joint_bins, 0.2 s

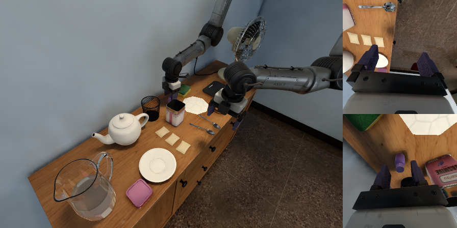R joints 2 6 -1 80 6 -82 11, 401 -280 868, 0 0 -100, 20 98 0, 50. L joints 29 8 -45 79 25 -95 42, 491 58 997, 0 0 -100, 0 100 0, 94. Torso joints 630. Base. Camera 935 175 1418, -55 -45 -70, -67 74 4

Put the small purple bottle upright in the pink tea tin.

129 128 128 121 128 133 128 81 128 128 128 128 128 128 128 255 128 128 128 128
